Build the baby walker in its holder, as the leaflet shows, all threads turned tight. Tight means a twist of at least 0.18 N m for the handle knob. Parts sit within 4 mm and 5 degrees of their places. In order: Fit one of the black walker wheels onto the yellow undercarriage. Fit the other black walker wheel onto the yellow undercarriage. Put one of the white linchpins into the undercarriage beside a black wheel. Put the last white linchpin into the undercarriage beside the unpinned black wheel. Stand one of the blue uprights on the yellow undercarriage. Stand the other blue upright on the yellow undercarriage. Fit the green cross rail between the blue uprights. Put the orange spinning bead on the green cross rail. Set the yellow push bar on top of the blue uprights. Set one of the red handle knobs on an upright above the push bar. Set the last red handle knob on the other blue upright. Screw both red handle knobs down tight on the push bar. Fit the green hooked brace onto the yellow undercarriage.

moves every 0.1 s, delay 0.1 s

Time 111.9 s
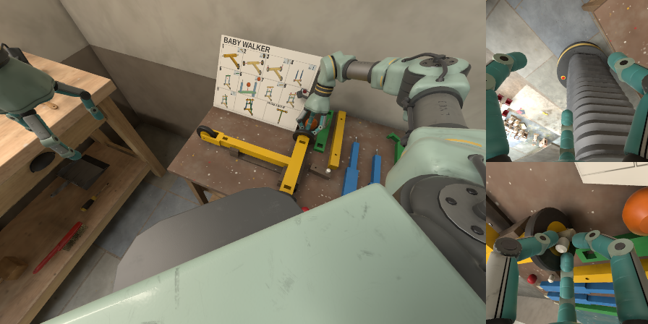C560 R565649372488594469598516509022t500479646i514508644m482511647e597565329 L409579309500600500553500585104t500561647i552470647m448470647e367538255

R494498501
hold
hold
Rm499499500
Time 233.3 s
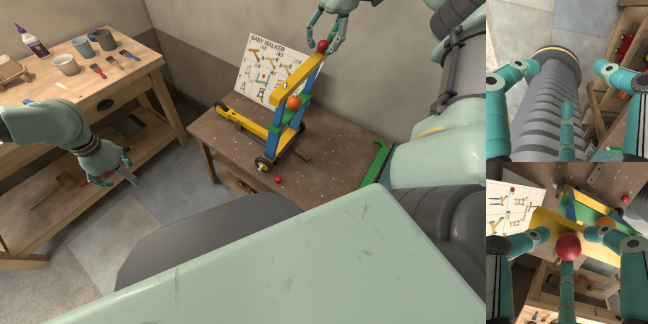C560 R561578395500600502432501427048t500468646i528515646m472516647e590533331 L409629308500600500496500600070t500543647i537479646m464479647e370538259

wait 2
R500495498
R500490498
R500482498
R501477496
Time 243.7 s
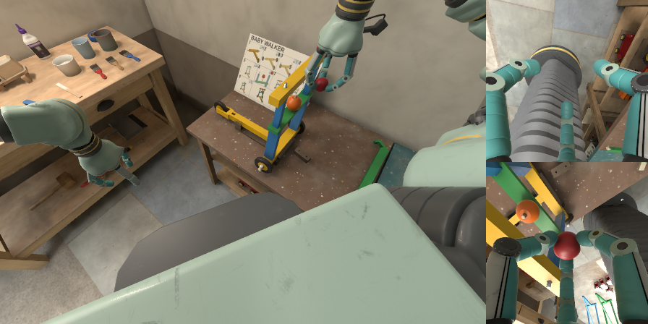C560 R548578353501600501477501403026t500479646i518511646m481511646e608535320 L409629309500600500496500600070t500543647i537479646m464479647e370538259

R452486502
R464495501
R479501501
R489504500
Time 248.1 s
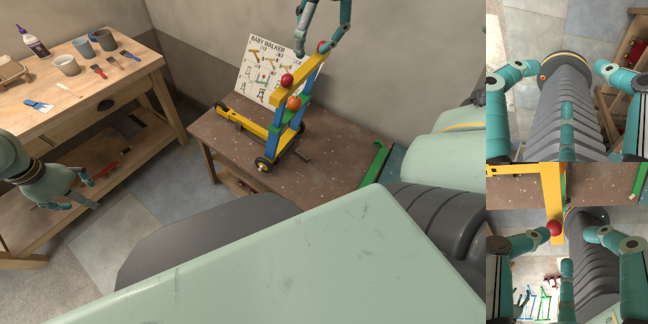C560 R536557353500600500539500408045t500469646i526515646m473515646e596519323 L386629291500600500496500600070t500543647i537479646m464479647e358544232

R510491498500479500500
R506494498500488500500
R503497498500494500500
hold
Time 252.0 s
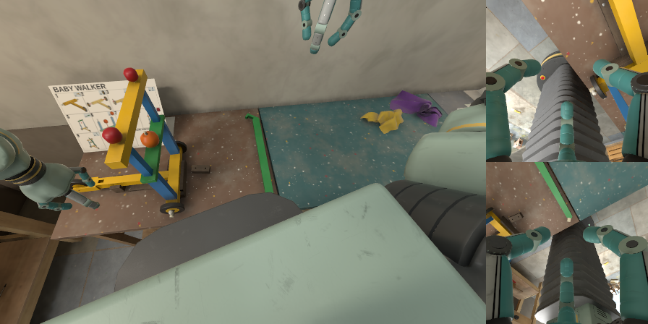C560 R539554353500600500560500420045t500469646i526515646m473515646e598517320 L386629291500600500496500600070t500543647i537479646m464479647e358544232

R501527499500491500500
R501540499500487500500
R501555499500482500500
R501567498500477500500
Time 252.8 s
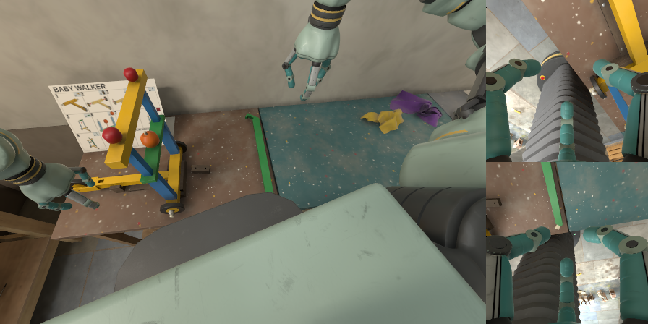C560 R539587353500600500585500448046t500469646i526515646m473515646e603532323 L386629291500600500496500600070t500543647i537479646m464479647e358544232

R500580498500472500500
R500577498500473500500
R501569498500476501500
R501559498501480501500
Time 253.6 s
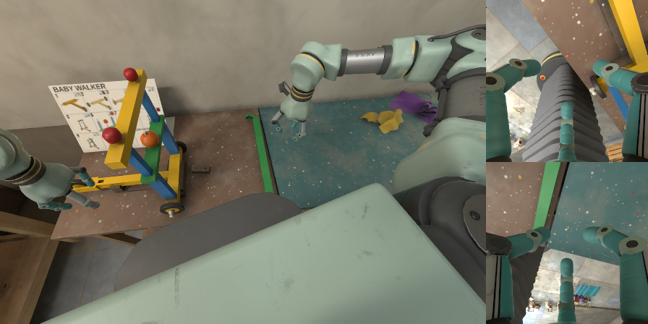C560 R539628352500600500600500493046t500469646i526516646m473515646e603551326 L386629291500600500496500600070t500543647i537479646m464479647e358544232

R500501499500499500500
hold
hold
B500501501
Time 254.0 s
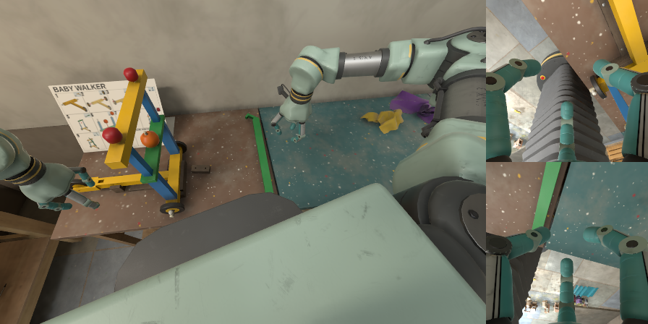C560 R539629352500600500600500494046t500469646i526516646m473515646e603552326 L386629291500600500496500600070t500543647i537479646m464479647e358544232

B501507507
B502520518
B503535531
B503547542
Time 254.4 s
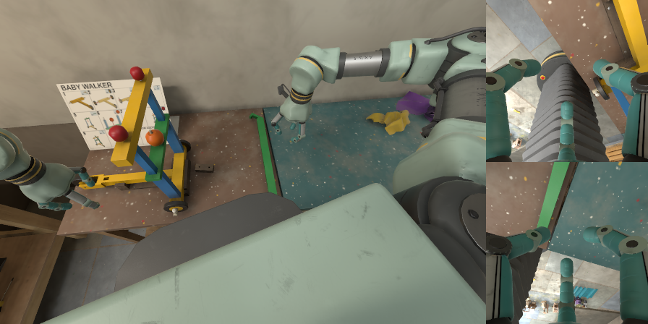C560 R538630352499600499600501494046t500469646i526516646m473515646e602552325 L384628291499600500496500600070t500543647i537479646m464479647e356544233

B504555550
B504560554
B504559553
B503553548
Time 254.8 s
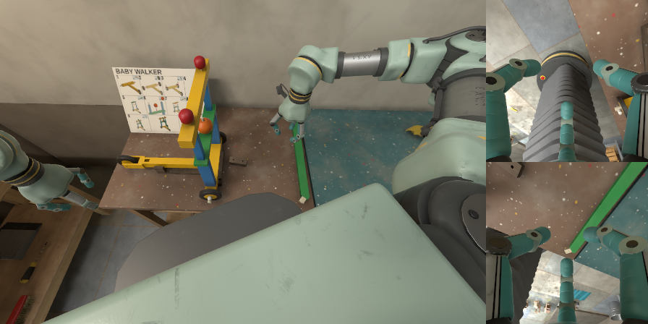C560 R539629352500600500600500495046t500469646i526516646m473515646e608552325 L385630291501600500496500600070t500543647i537479646m464479647e362544234

B503543540
B502530528
B501515514
hold
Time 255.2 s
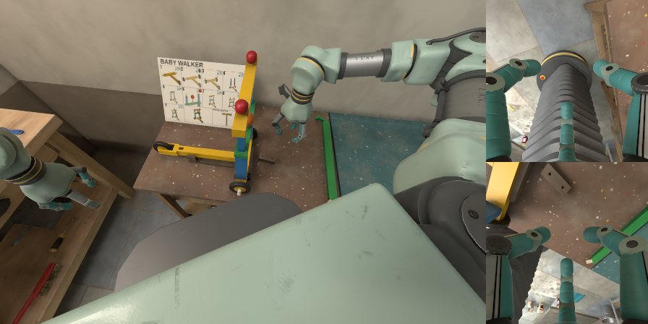C559 R541629352501600500600499494046t500469646i526516646m473515646e607552327 L387630292501600500496500600070t500543647i537479646m464479647e362543234

hold
hold
hold
hold
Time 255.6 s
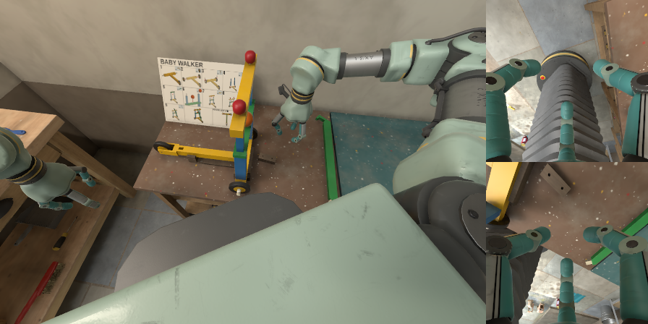C560 R539629352500600499600500494046t500469646i526516646m473515646e602552326 L385629291500600500497500600070t500543647i537479646m464479647e357543232

hold
hold
hold
hold
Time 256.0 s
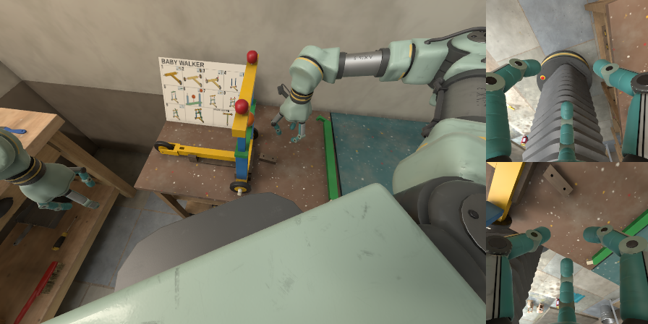C560 R540629352500600500600500494046t500469646i526516646m473515646e603552327 L386629292500600500496500600070t500543647i537479646m464479647e359544232

R503494502500498500500 L506495501500496500500t500497500i498501500m502501500
R503487505500495500500 L509492502500491500500t500488500i491505500m510505500
R503474509500490500500 L516486504500483500500t500497500i499501500m502501500
R502463513500486500500 L523480506500475500500t500495499i493504499m507504499
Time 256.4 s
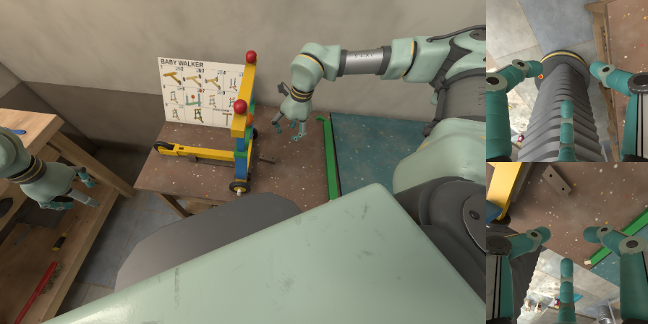C560 R540627353500600500600500497046t500469646i526516646m473515646e603552326 L387628292500600500491500600059t500537647i533481647m468481647e358543232

R498449518500480500500 L532472509500466500500t500496500i497501500m503502500
R494438521500475500500 L539467512500458500500t500494500i496502500m504503500
R488430522500471500500 L543463514500453500500t500496500i497502500e517469533
R482426522500469500500 L546463514500451500500t500497499i497502499m503502499e520468535
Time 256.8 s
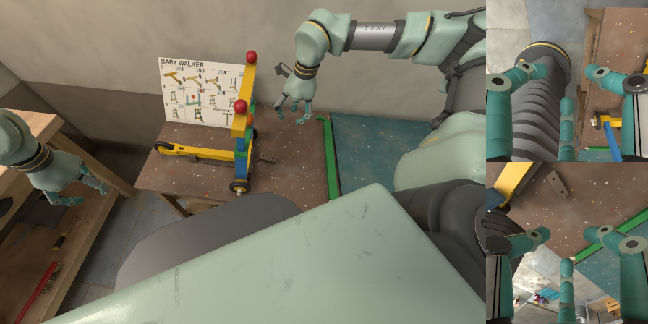C560 R539611359500600500598500519046t500469646i526516646m473515646e602545327 L397620295500600500455500590050t500532647i530483646m472484647e361537238

R476425521500468500500 L546463514500450500500t500494498i493504498m508504498
R471426521500466500500 L547463514500449500500t500499500i499501500m501500500
R466427521500465500500 L547463514500449499500t500502501i500500501m498499501
R463430521500463500500 L547463514500449499500t500503501
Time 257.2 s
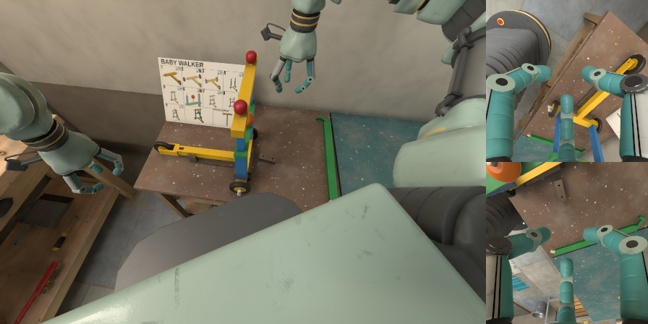C560 R531588366500600499585500552046t500469646i526516646m473515646e594532329 L412608300500600500415499553041t500529646i526485645m476486646e368525249

R459436522501463500500 L548464514500450499500
R456445524501462500500 L548465515500450500500
R456459524501464500500 L548465515500450500500e545461526
R459475523500468500500 L549466515500449500500e546465524
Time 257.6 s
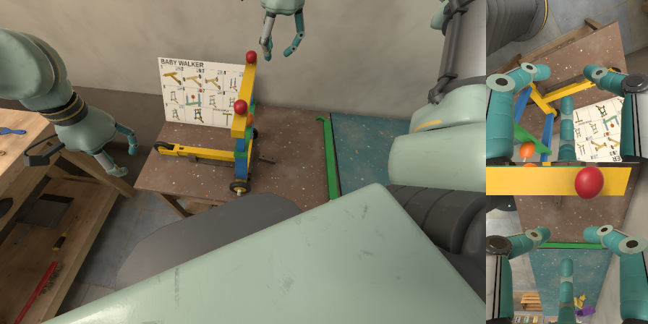C560 R518568374500600500557500582046t500469646i526516646m473515646e578518332 L427597305500600500400500500046t500531647i527485646m473485647e380510258

R466491519501474500500 L549466515500449499500e543472521
R473502515501480500500 L550467515500449499500e546473520
R483508509501487500500 L550467515500450499500e544478519
R491510504 L551468515500450500500e543483519
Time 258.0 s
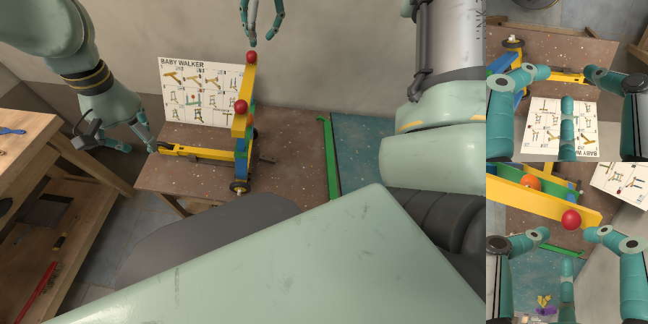C560 R508565380500600500531500595046t500469646i526516646m473515646e562514334 L443587310500600500416500446046t500531647i527485646m473485647e395499265

L551469515500450500500e542487519
L552470516501450500500e541491519
L551471516501450500500e541494519
R500499498 L551473516501450499500e540498520
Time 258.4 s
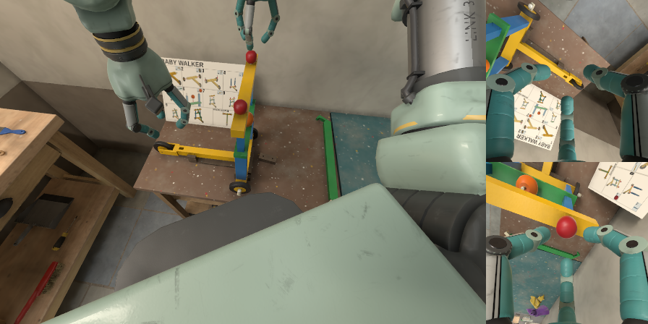C560 R506567381500600500528500596046t500469646i526516646m473515646e559515335 L459577316499600500456500410046t500531647i527485646m473485647e409493270

L552474516500449499500e541500520
L552476516500449499500e543503520
L554478516500449500500e545505521
L554481516501450500500e546508521
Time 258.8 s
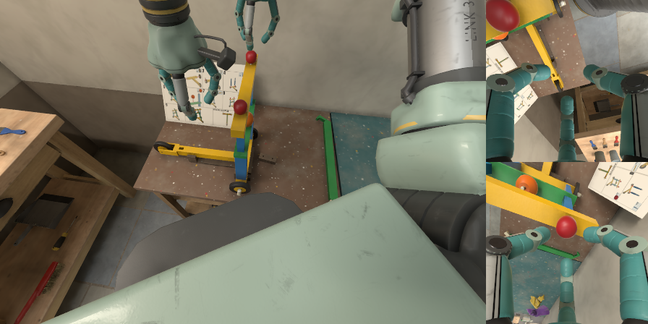C560 R506568381500600500528500596046t500469646i526516646m473515646e560515335 L476569322500600500511500401046t500531647i527485646m473485647e423491276

L551486515501453500500e543513521
L546492514501458500500e538517521
R499499498 L537499511500466499500e530520519
L528503508500474499500e523519517
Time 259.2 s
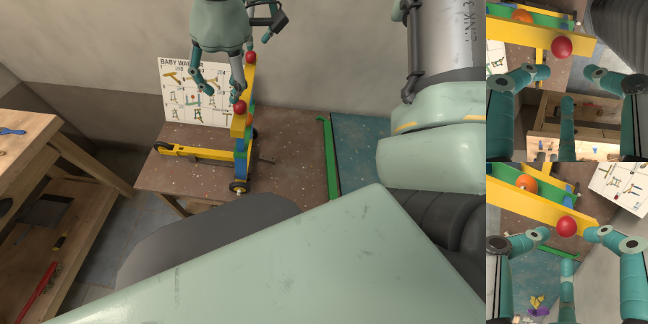C560 R506568381500600500528500596046t500469646i526516646m473515646e559515335 L492565327499600500558500419046t500531647i527485646m473485647e437494282

L517507504500483500500e513517514
L509507501501490500500e506514511
L503505499
hold
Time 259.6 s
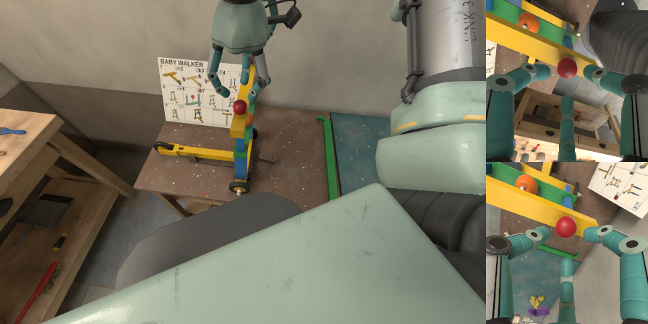C560 R505568381500600500528500596046t500469646i526516646m473515646e559515335 L498567329499600499573500432046t500531647i527485646m473485647e443498286

hold
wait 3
R499499498 L498499498
R498499497
L498499497
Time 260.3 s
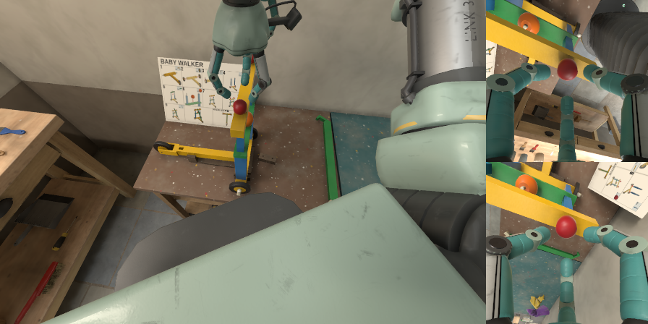C560 R506567381500600500528500596046t500469646i526516646m473515646e559515335 L498567329500600500573500432046t500531647i527485646m473485647e442499286

hold
hold
hold
R499501498500496500500t500499500m500501500 L499500498500495500500t500499500m501500500e498507505
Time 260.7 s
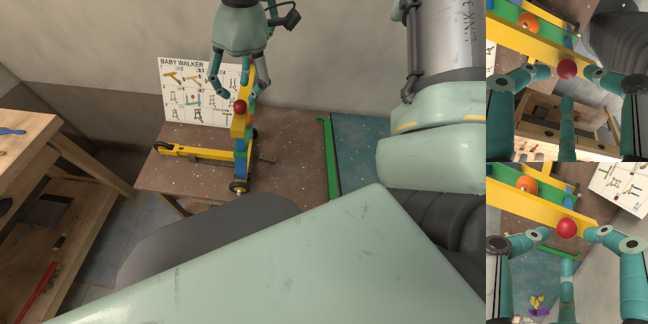C560 R505568381500600500528500596046t500469646i526516646m473515646e559515335 L498567329500600500573500432046t500531647i527485646m473485647e442499286

R499504498500491500500t500503500i496497499m504498499 L499503498500489500500i499500500e497509506
R499509498500484500500t500501500i500499500m501500500 L498508498500478500500
R498513498500479500500t500502499i497498499m503498499 L497512498500470500500
R498517497500477500500t500499501i501501501m499500501 L497515498500466500500
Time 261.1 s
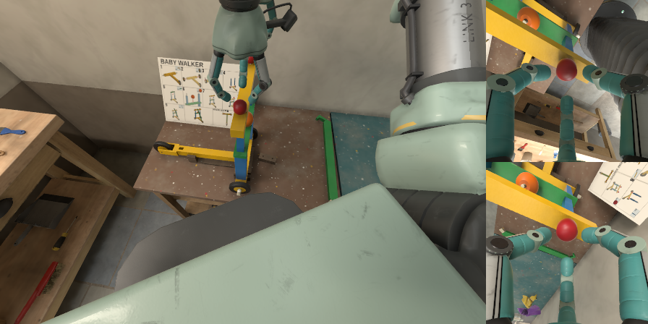C560 R505569381500600500518500598042t500471646i525514646m475515646e559516335 L498569329500600500582500443044t500530647i526485646m474485647e441500287

R498518497500479500500 L498516498500467499500
R499517497500486500500 L499517498500475499500
R499515498500492500500 L499517498501484500500
R499512498 L499514498501492500500
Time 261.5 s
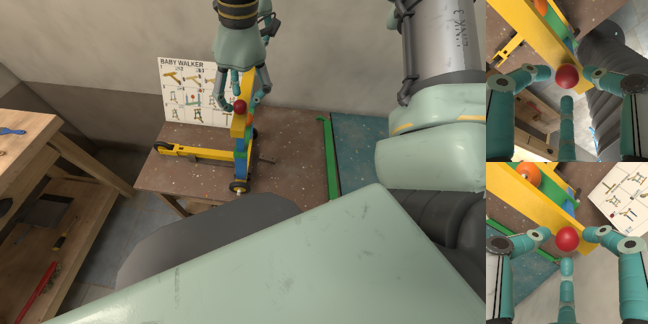C560 R505575381500600500496500600044t500470647i526515647m474515647e560519337 L497575329500600499596500474044t500530647i526485646m474485647e443499286

R499508498 L499511498
hold
L499502498
hold
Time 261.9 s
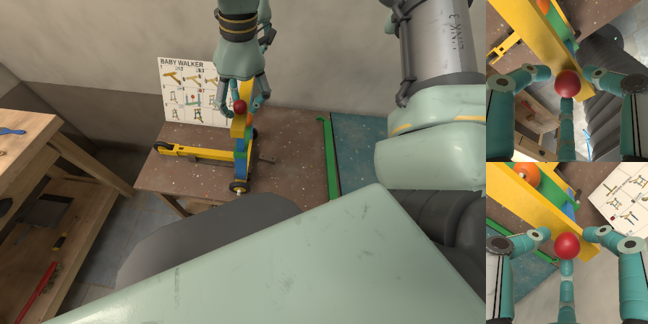C560 R505579381500600500494500600044t500470647i526515647m474515647e561521337 L497578329500600500598500478044t500530647i526485646m474485647e443500287

hold
hold
Rt500505500i496498500m504498500 Lt500496500i497502500m504502500
Rt500513500i489494500m511494500 Lt500488500i490506500m510506500
Rt500513500i489494500 Lt500488500m510506500
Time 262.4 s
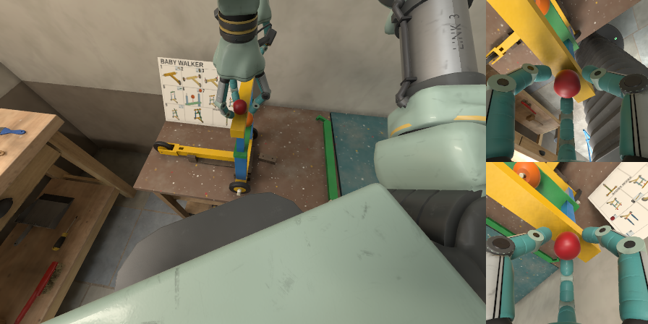C560 R505579381500600500495500600040t500472647i524514647m476514647e561521337 L497579329500600500598500478040t500528647i525486646m476486647e443500287

R499499498t500503499i497498499m503499499 Lt500495500m507504500
Rt500504497i494496496m506497497 Lt500499498i498501498m503502497
Rt500508496i490493494m510494495 Lt500496497i494504496m507505495
R499498498500503500500t500509496i489493494m511494495 L499499499500504500500t500492496i492505495m510506494
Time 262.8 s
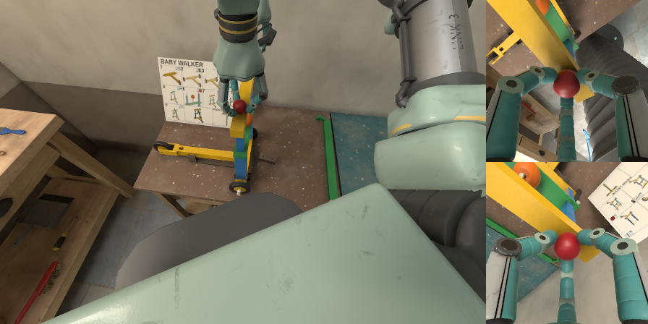C560 R505579381500600500495500600027t500479646i519511646m481511646e561521337 L497578329500600500598500478028t500522647i519489647m481489647e443500287

R499498498500522500500 L499499498500523500500m509505496
R500498498500544500500i489494495 L499498498500544500500t500493497
R500498498500562500500 L499498498500562500500
R500498498500570500500 L499498498500570500500
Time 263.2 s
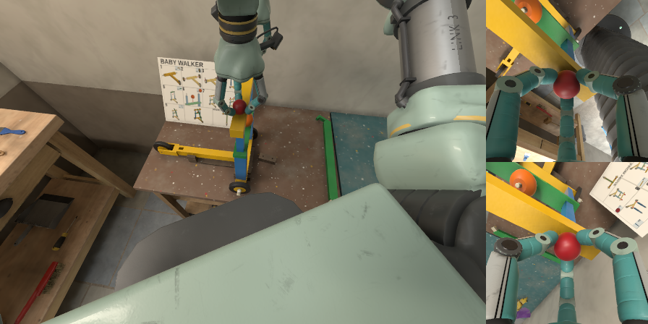C560 R505579381500600500521500598026t500480646i519510646m482511646e560521337 L497579329500600500588500453027t500521646i518489646m481489646e441502288

R499498498500573500500 L499498498500572500500
R499498498500573500500 L499498498500573500500
R500498498500573500500 L500498498500573500500
R500498497500573500500 L499498498500573500500e492539516
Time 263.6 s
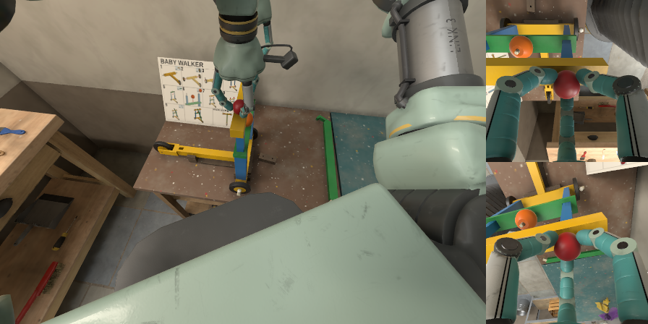C560 R505579381500600500584501554026t500480646i519510646m482511646e561523338 L497579329500600500528500404027t500521646i518489646m481489646e436512293

R500497497500574500500 L500498498500573500500
R500497497500574499500 L499498498501572499500
R499497498500573499500 L499498498500572499500
R499498498500573499500i488496495m509493495 L499498498500573500500e502537511
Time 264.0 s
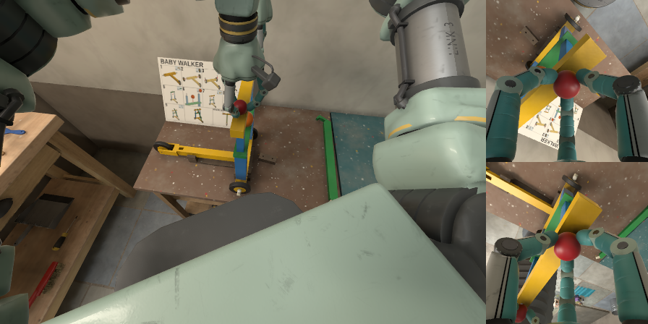C560 R505579381500600499597500476026t500480646i519510646m482511646e561525338 L497579329500600500450500414027t500521646i518489646m481489646e434523298

R499498497501573500500 L499498498500573500500
R499497497501573500500 L500498498501573500500
R500497497500573500500 L500498498501573500500
R499497498500573500500 L500498498501573500500e506522505
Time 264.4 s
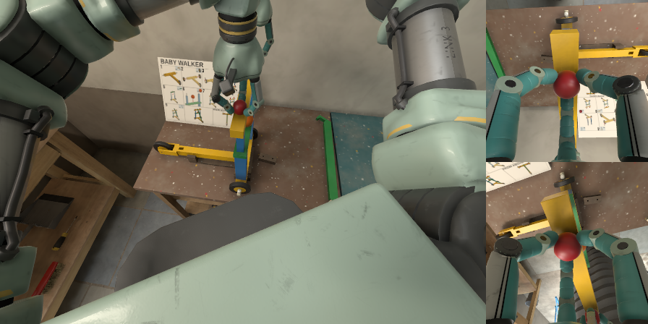C560 R505579381500600500550500413026t500480646i519511646m481510646e562526339 L497579329500600500403500476027t500521646i518489646m481489646e434534301

R499497498500573500500 L500498498500573500500e505514503
R499497498500573500500 L499497498500573500500e502507501
R499497497500573500500 L499498497500573500500e500502500
R500498497500574500500e495514504 L499498497501573500500e500500501
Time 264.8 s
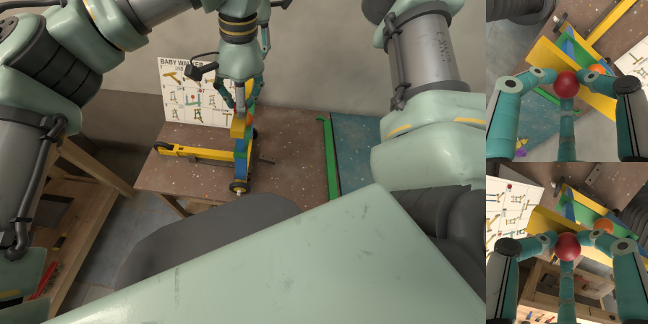C560 R505579381500600500472500404026t500480646i518511646m481510646e562529339 L497579329500600500416500554027t500521646i518489646m481489646e435539302

R500497497500574500500 L499497497501573500500e501498500
R500498498500573500500 L499497498501573500500e503501501
R499497498500573500500 L499497498500573500500e503502501
R499497498500573500500 L500498498500573500500e503503501
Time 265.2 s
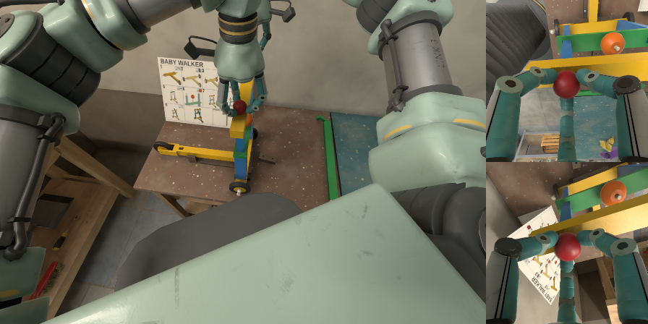C560 R505579381499600500411499454026t500480646i518511646m481510646e562533340 L497579329500600500481500598027t500521646i518489646m481489646e435539302

R499497498500573499500 L500498498500573500500e503503501
R499498497500573500500 L499498498500573500500e500503500
R499498497500573500500 L499497498500573500500i494505497m508506496e500503500
R499498497500570500500 L499497498500570500500e500503500
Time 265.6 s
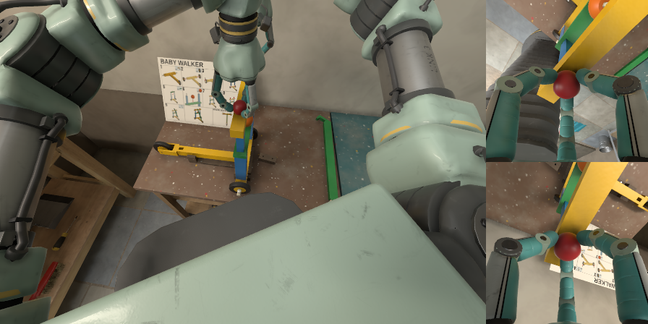C560 R505579381500600500405500532026t500480646i518511646m481510646e561536341 L497579329500600500557500582027t500521646i518489646m481489646e435539302

R500497498500551500500 L499497498500551500500
R500497498500529500500
hold
Rt500507497i489494495m510495495 L499497497501503500500
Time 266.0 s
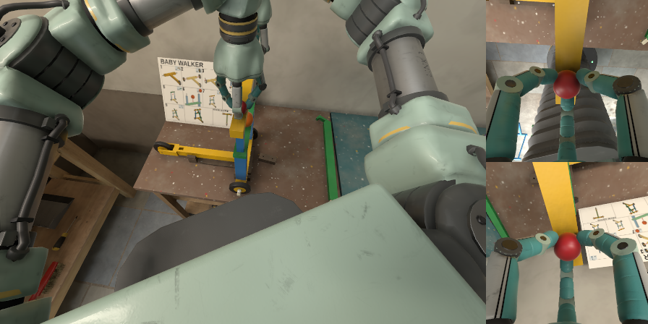C560 R505579381500600500436500577026t500480646i518511646m481510646e561539342 L497579329500600499591500541027t500521646i518489646m481490646e435540302

hold
hold
L500498498
hold
hold
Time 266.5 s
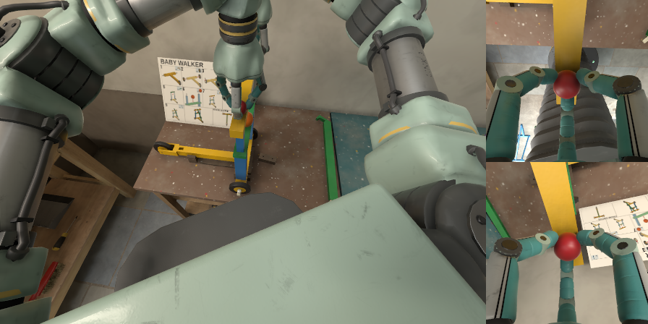C560 R505579381500600500437500577026t500480646i519511646m482510646e561539342 L497579329500600500592500540027t500521646i518489646m481490646e435540302

hold
R499497497 L499497498
R499496497
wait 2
L500497497
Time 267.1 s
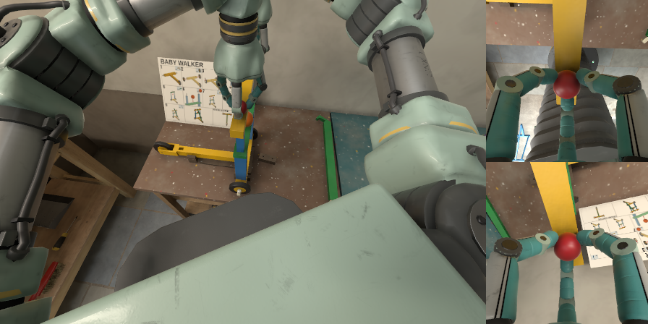C560 R505579381500600500437500577026t500480646i519511646m481510646e561539342 L497579329500600500592500540027t500521646i518489646m481490646e435540302

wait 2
Rt500504499i494497498m505497498 Lt500497498i497503498m505502498
Rt500501500i499500500m500500501 L499497498t500499500i499500500m500500501
Rt500499500i501501500m499501500 Lt500501500i501499500m499499500
Rt500497500i502501500m498501500 Lt500503500i502499500m498499500
Rt500496499i503501499m497502499 Lt500504500i503498500m497498499
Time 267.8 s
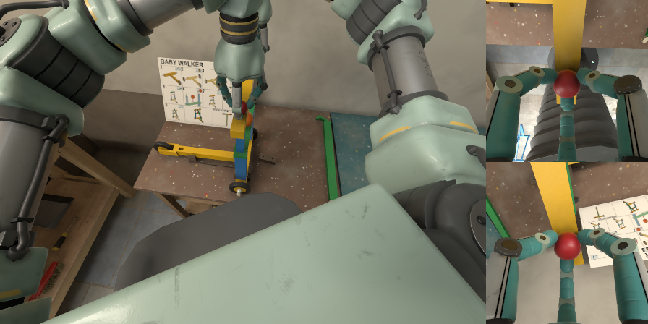C560 R505579381500600500437500577029t500478647i520512647m480511647e561539342 L497579329500600500592500540029t500522646i519489646m480489647e435540302

Ri503502499m497502499 Lt500503500
Rt500497500m498501500 Lt500502500i502499500
Ri502501500m498501500 Lt500501500i502499500
R499499498500488500500t500498501 L500499498500489499500t500501500
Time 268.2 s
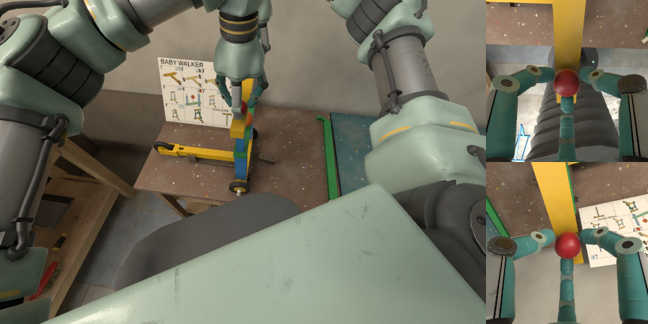C560 R505578381500600500437500577036t500474646i523513646m477513646e561539342 L497578329500600500592500540036t500526646i522487646m477487646e435540302

R499499498500467500500 L500499498500470499500m499499501
R499499498500447500500t500499500 L499498498500452500500i501500501
R499498498500435500500 L499498498500441500500t500501500
R500498498500430500500m500500501 L499498498500437500500
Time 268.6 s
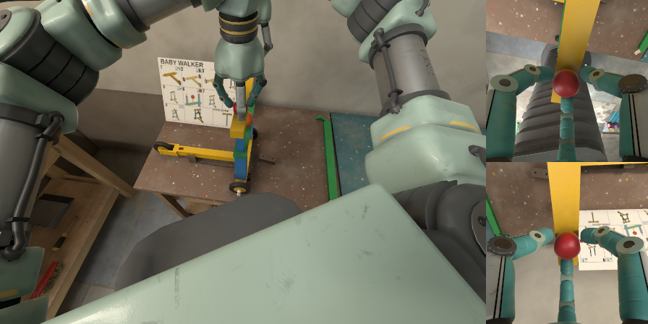C560 R505579381500600500418500558039t500473647i524514646m476514646e561538341 L497579329500600500580500561039t500527646i523486646m476486647e435537302

R500498498500429500500 L499499498500436500500
R500498498500428500500 L499499498500436500500
R499499498501429500500 L499498499500436500500
R499498498501429500500 L499498499500436499500
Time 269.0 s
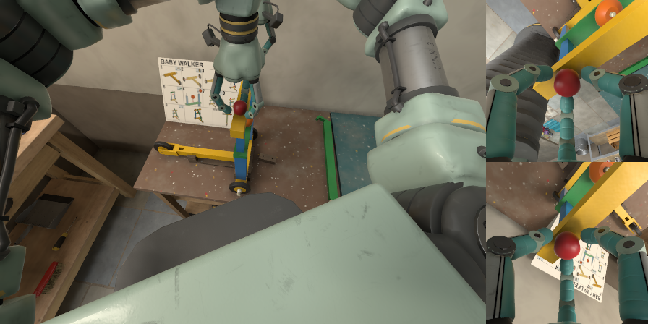C560 R505579381500600499401500484039t500472647i524514646m476514647e561534341 L497579329500600500522500598040t500528646i524486647m476486647e434527299

R499499498501429500500 L499498499500436499500
R500498498500428500500 L499498498500436500500
R499498498500428500500 L500498498500436500500
R499498498500428500500 L500498498500436500500
